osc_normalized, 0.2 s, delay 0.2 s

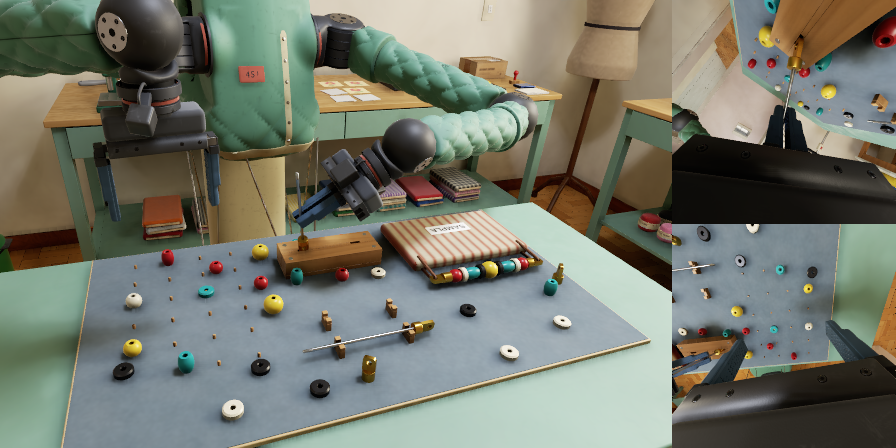R 813 -357 219, 0 0 -100, 0 -100 0, 110. L 755 -144 129, -12 -84 -53, 93 9 -35, 5. Camera 1409 -411 500, -79 39 -48, 43 90 4

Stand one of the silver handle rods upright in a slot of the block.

[-0.002, 0.000, 0.002, 0.000, 0.000, 0.000, -1.00, -0.072, 0.034, -0.008, -0.095, -0.190, -0.003, 0.90]
